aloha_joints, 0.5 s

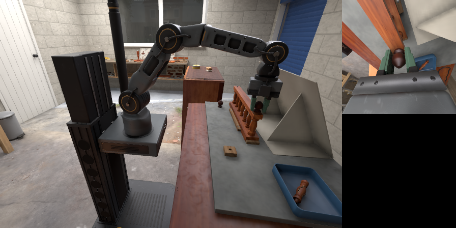R joints 10 29 74 0 77 94, 569 -94 163, 0 0 -100, 97 -26 0, 28. Torso joints 497. Base. Camera 316 -665 398, -11 89 -44, 99 13 0
[0.183, 0.498, 1.293, 0.000, 1.348, 1.647, 0.30, 0.497, 0.000, 0.000, 0.000]

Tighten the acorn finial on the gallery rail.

[0.182, 0.497, 1.298, -0.002, 1.342, 1.523, 0.46, 0.497, 0.000, 0.000, 0.000]
